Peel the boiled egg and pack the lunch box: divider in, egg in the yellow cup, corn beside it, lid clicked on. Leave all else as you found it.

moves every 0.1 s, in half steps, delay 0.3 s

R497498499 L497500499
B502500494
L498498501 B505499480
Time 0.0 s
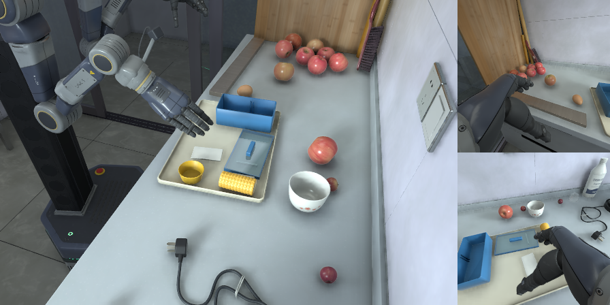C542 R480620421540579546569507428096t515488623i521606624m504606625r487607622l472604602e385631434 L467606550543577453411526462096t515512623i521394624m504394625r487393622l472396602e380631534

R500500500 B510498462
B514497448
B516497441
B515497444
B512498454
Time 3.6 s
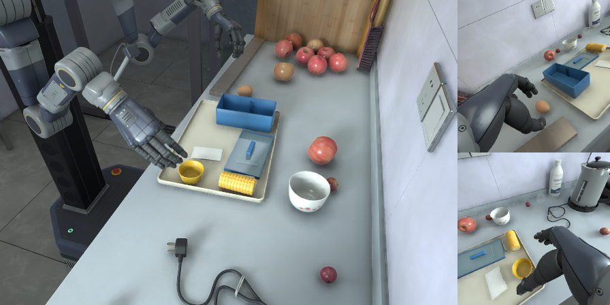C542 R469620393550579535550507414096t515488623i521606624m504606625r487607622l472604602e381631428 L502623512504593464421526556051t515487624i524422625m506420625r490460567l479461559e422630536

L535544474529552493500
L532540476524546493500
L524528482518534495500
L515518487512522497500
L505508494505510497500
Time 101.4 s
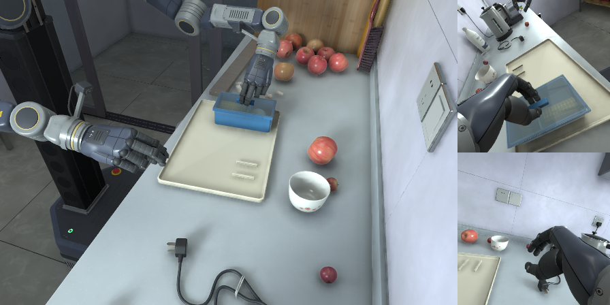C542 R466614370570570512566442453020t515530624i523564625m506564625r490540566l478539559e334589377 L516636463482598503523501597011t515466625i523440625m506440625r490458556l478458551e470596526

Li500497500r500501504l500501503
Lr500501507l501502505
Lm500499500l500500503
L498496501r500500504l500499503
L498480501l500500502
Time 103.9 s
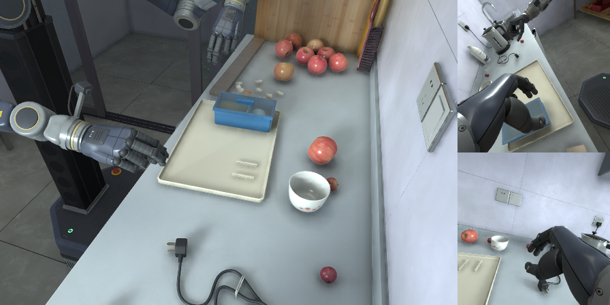C542 R466614370570570512566442453020t515530624i523564625m506564625r490540566l478539559e334589377 L492607478482598503523501597050t515486625i523421625m506421625r490459566l478461560e466600545

hold
hold
hold
hold
hold
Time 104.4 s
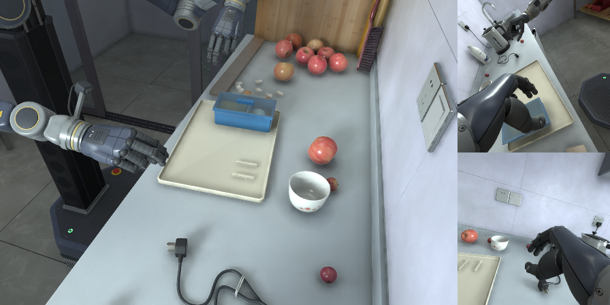C542 R466614370570570512566442453020t515530624i523564625m506564625r490540566l478539559e334589377 L492608478482598503523501597050t515486625i523421625m506421625r490459566l478461560e466600545

done
